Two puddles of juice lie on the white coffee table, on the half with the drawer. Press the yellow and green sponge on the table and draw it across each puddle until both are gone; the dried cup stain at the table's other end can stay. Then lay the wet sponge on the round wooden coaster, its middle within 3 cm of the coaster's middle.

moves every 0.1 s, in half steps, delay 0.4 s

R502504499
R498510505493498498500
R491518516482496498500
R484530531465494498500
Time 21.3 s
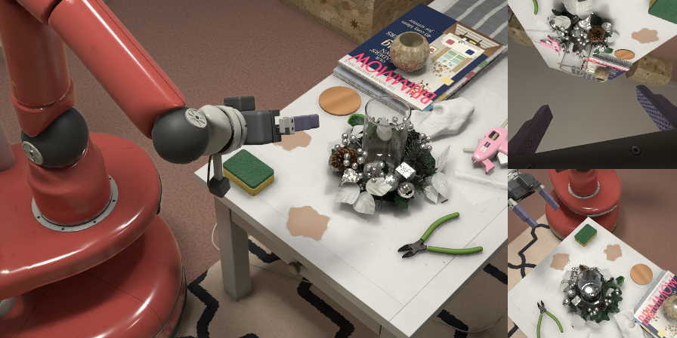C547 R502717476560551561420542543110e411656496

R477542542452492496500
R472550548445488494500
R470552547444484497500
R469554545443482501500
R471554544442482504500
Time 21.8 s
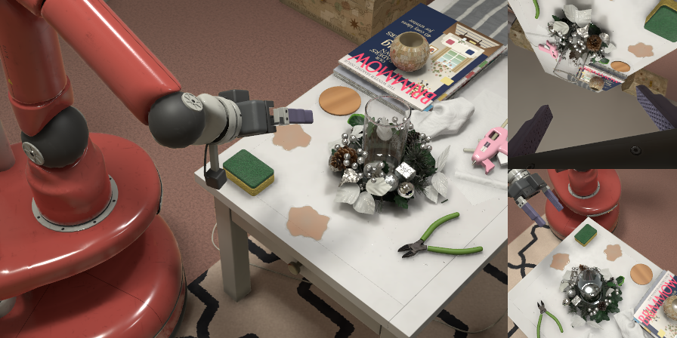C547 R498723482559562551420552529110e403655502

R471554544443480507500
R471554544446478509500
R470556542447476512500
R470556542448476514500e466516554
R470556542451476517500
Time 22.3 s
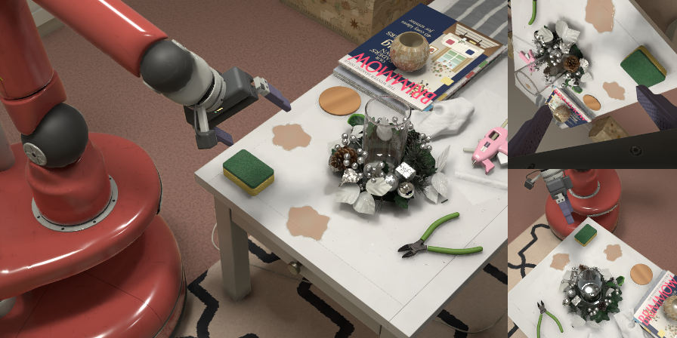C547 R490736494553582522419556486110e388657514

R470556542450474520500
R473554537454474520500
R474550535457476524500
R478542529467482520500
R486530522476486515500
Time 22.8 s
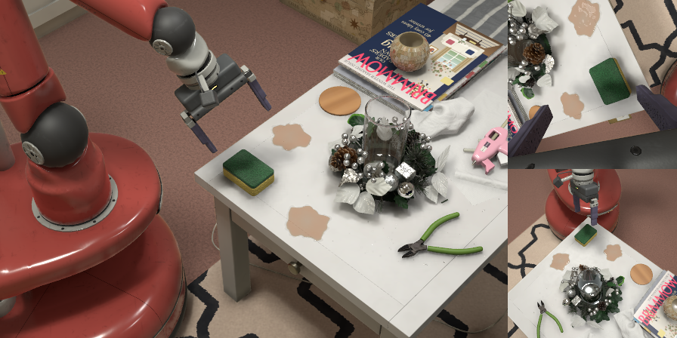C547 R482750506540591491421529446110e384659525

R492518513486492509500
R498510507
hold
hold
hold
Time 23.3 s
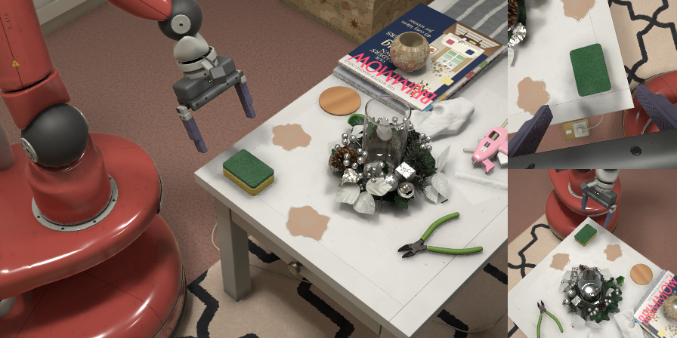C547 R477759512529591471428500431110e388660532

hold
hold
R506506500
hold
hold
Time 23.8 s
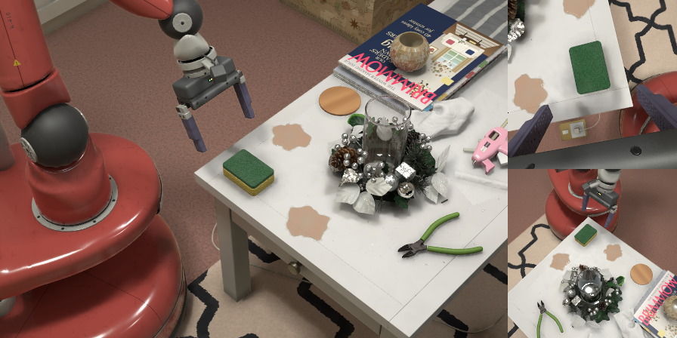C547 R477759513529591471428500431110e388660532

hold
R510514492501500502494
R517526483501500502483
R526540472
R531548468500498500489e551496495
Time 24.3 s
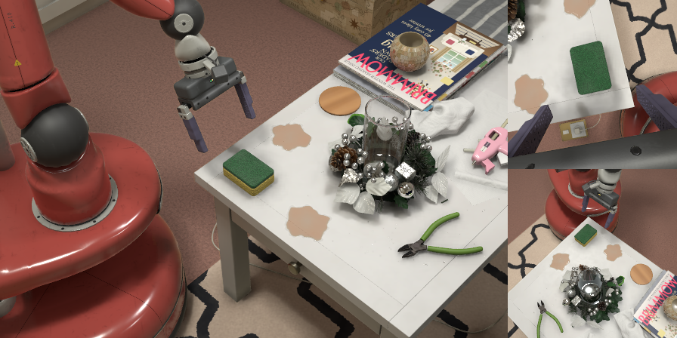C547 R477759513529591471428500431110e389660532

R533550467e555496493
R530548470e554498489
R527542474500500500495e547502496
R524536479e538506510
R518528485500500500468e525506517
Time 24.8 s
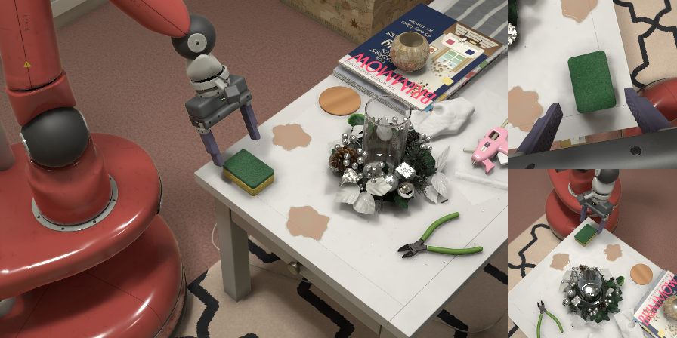C547 R483768506528591471429500430082e403658527

R512520492e509504514
R505514496e497502510
Re492502507
hold
hold
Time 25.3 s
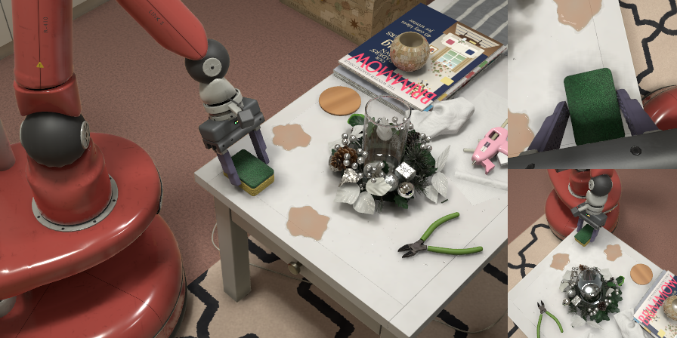C547 R487775501529591471429500430047e414659527

R511490494500502500500
R519474487500504500500
R532476470500512500500
R545488452498520501500
R548508449498522501500
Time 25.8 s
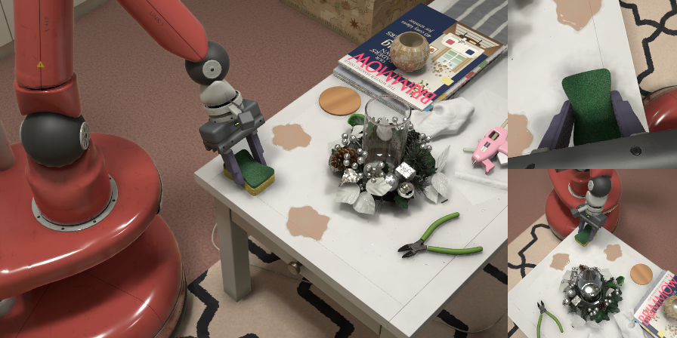C547 R488774501529591471428500430046e413659527

R542528457500518500500
R532538470500510500500
R520536480500504500500
R511524490
hold
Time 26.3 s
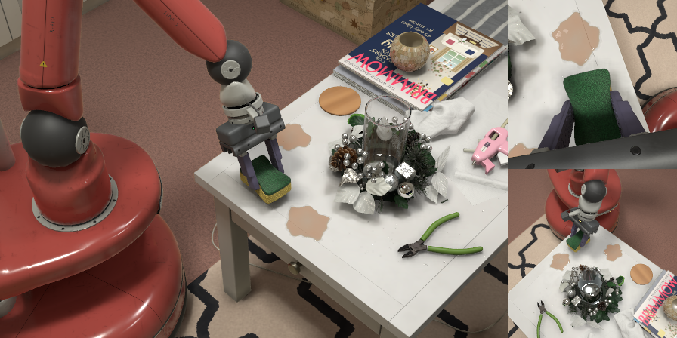C547 R497772491524591467419500441046e423661529

R503510497
R503510497
hold
R516508486
R531508474
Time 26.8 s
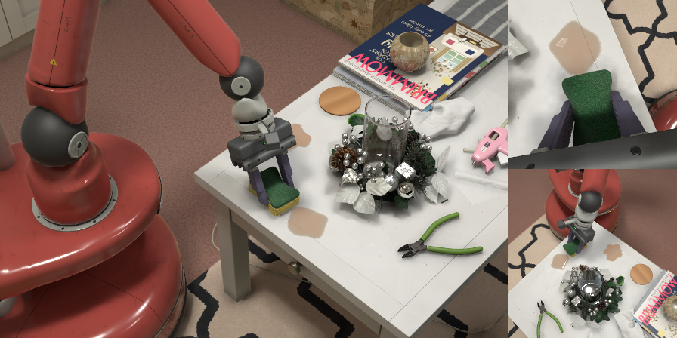C547 R499776489523591466418500443047e429663531

R542508464
R545508459
R547506458e532512499
R547506458e532516506
R547506460497500499500e532516506
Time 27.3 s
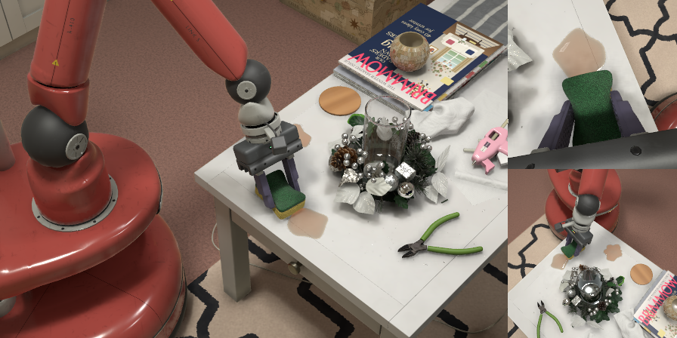C547 R504776485523591466418500443046e434664529

R547506458e532516501
R549506459e532518501
R547506460e531520504
R532506459e524518508
R515504459e515514514
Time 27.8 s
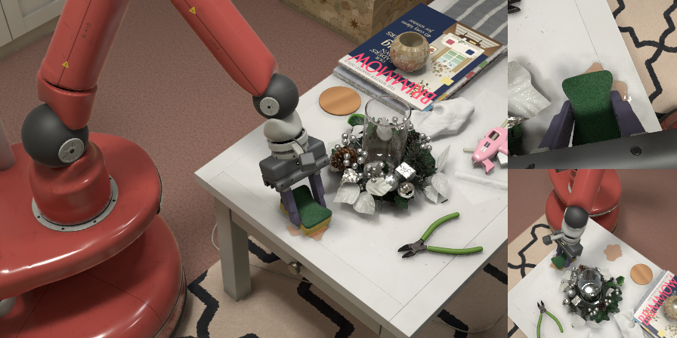C547 R515776475523591466418500443046e445669528

R495504468e499504515
R478506480e484494514
R462506501e468486518
R454506520e456480524
R453506534
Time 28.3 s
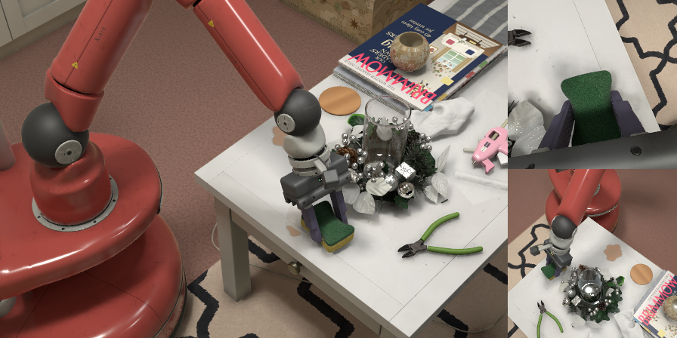C547 R521776466524591466418500443047e453674530

R454506538
R455506539
R455506539
R457500541
R465490544
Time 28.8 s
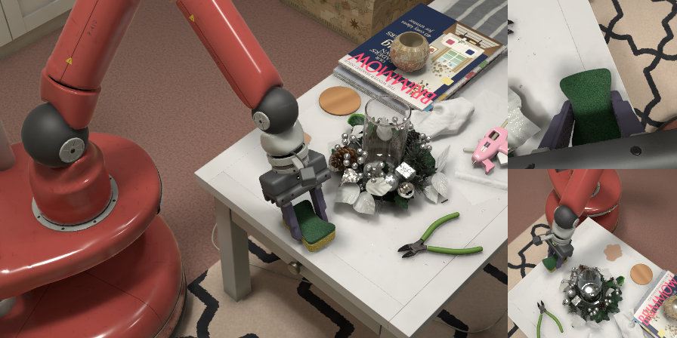C547 R511776471524591465418500443047e445671534

R483478555503494501500
R500470566503484501500
R509478573501474502500
R511494579501468502500
R512510581500468500500
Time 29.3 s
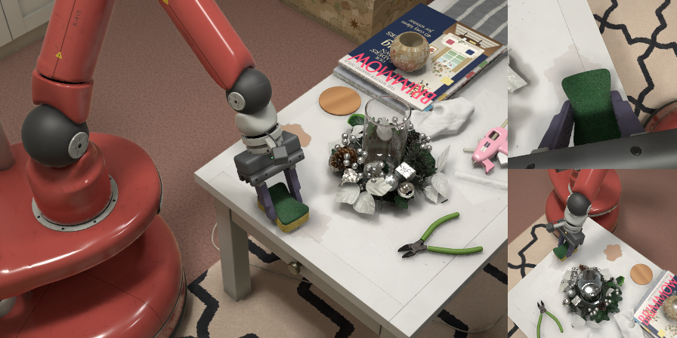C547 R502773483525591466419500441046e433668541

R512522576500470500500
R511530562500480500500
R510536547
R509530543500498500500
R511516549
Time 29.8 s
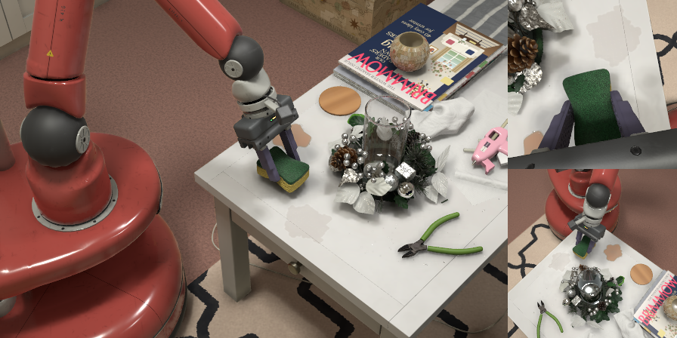C547 R504772503532591474437500423046e423666543

R514510557
R514508559
R514506557
R512506557
R512506557
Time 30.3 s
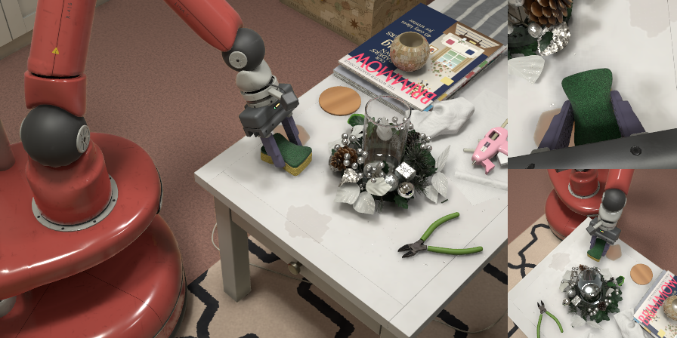C547 R506776516533591474440500420046e423670551

R513506559
R513506559e480516528
R514504557e482516526
R518494551
R524478544
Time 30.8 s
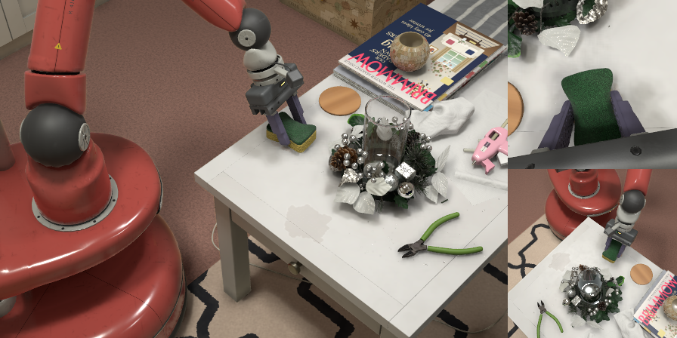C547 R509776531533591474440499420046e420675560

R530464530
R529458517
R520472508
R509490501
hold
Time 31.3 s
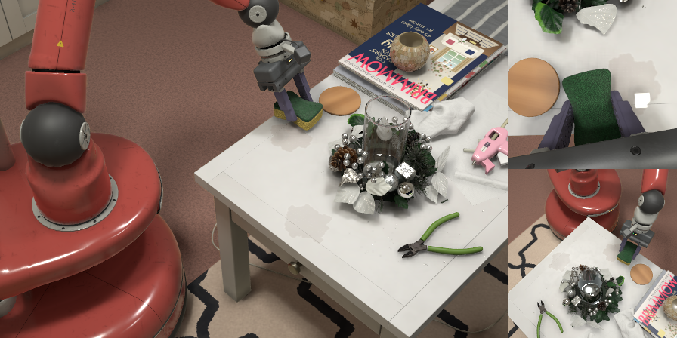C547 R514772543533591475440500420046e419679564

hold
hold
hold
hold
hold
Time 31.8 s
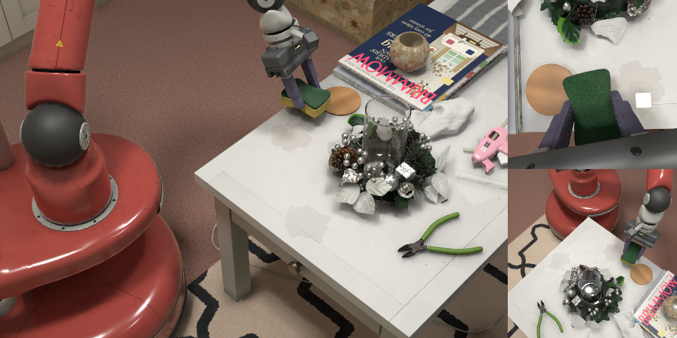C547 R516768544533591475440500420046e420679564

hold
R525506510499500498500
R550508521
R575508531
R582510534
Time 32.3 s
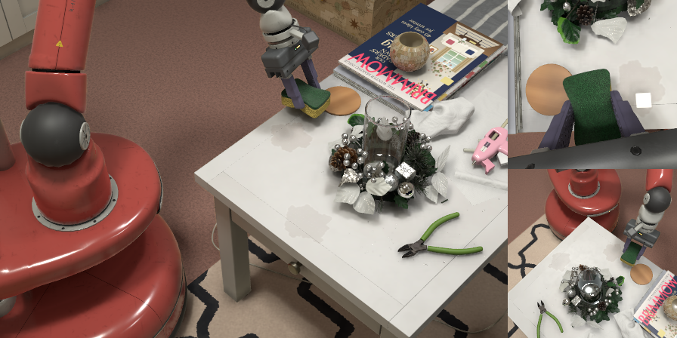C547 R516768544533591475440500420046e420679564

R567520527
R539528514
R517528505
R505524502
R500516500
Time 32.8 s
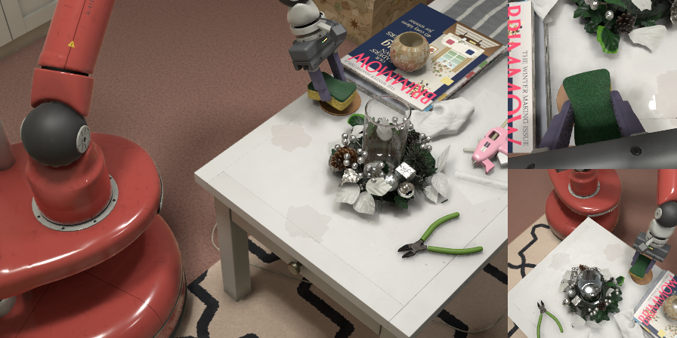C547 R532770551534591474440500420046e432688569

hold
hold
hold
R502504499500500500528
R502502499
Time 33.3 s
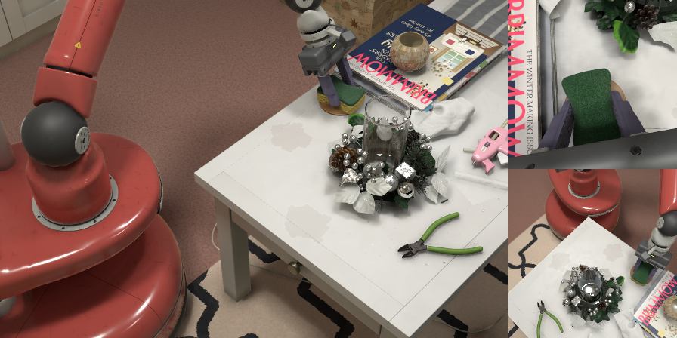C547 R534774552534590474440500420047e435691570

R502500499
R501494497500500500528
R501478497
R499458496500500500522
R488434483501500502500e466460476
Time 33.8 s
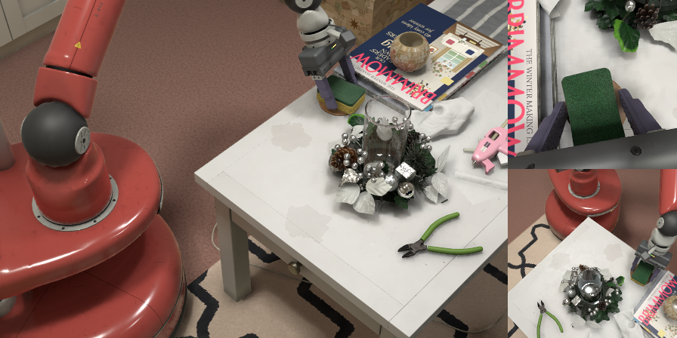C547 R534774552534590474440500420081e435690570

R475420464501500504500
R463422449504500505500
R460430446504500505500
R466448453504500505500
R477466466
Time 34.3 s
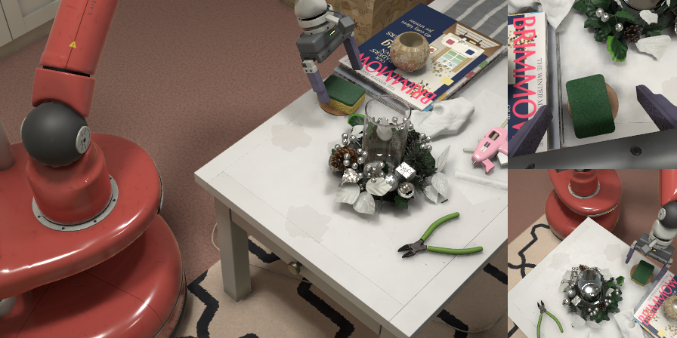C547 R531760548534591475440500420110e430683565

R490484482
R498498494499500503500
R502504499
hold
hold
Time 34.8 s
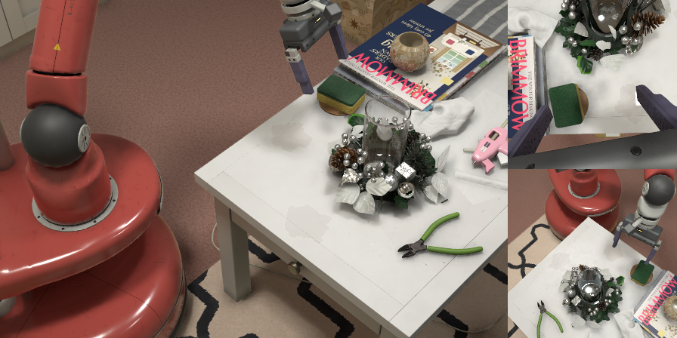C547 R523747538531592477440501420110e423673556

hold
hold
hold
R504502499
hold
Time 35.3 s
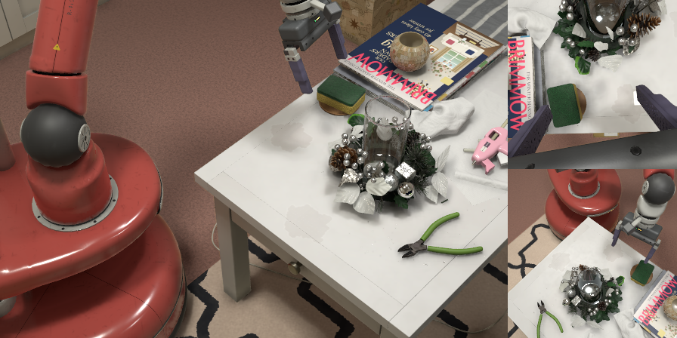C547 R523747538531592477440500420110e423673556

hold
hold
hold
hold
hold
